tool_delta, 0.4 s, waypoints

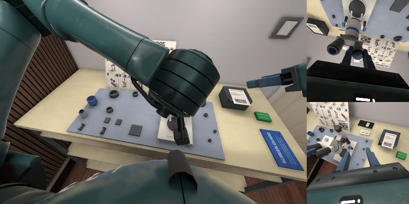R 289 189 259, -25 71 66, 93 0 36, 48. L 62 231 253, 14 71 69, -98 0 20, 30. Base. Head 10 46. Camera 1344, 0 72 70, 100 0 0

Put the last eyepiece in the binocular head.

R500500500 L500499501500500500516 B500500500 E499500
